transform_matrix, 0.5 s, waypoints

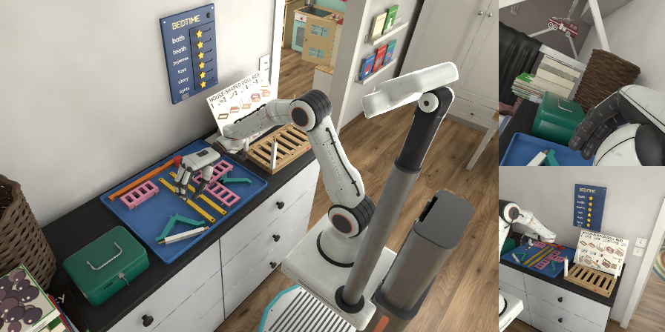R 591 231 138, -7 52 -85, 27 83 49, 24, tips 22 44 177, 34 90 178, 9 89 178, -14 57 94, -31 55 84. Base. Camera -156 758 1086, 49 -57 -67, -75 -66 2
matrix: -0.959 0.272 -0.074 0.591 0.195 0.829 0.524 0.231 0.204 0.489 -0.848 0.138; gripper: 0.024; thumb: 0.022 0.044 0.177; index: 0.034 0.090 0.178; middle: 0.009 0.089 0.178; ring: -0.014 0.057 0.094; little: -0.031 0.055 0.084
base: 0.000 0.000 0.000

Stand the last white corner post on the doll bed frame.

matrix: -0.948 -0.281 -0.148 0.577 -0.314 0.894 0.318 0.277 0.043 0.348 -0.936 0.116; thumb: 0.021 0.044 0.177; little: -0.030 0.055 0.084
